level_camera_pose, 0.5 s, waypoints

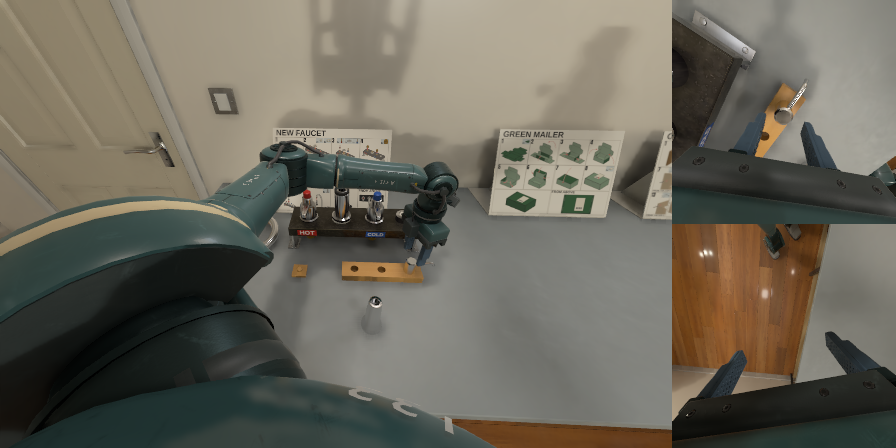R 494 139 -47, 0 100 1, -31 -1 95, 110. L 202 440 407, 0 100 0, 30 0 -95, 50. Base. Head 47 40. Camera 533, 0 64 76, 100 0 0
R624535238500600501469499595110 L550610352500600500530500405050 B500500500 E500500

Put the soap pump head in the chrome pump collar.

L550622352500600500531500405050 E499500
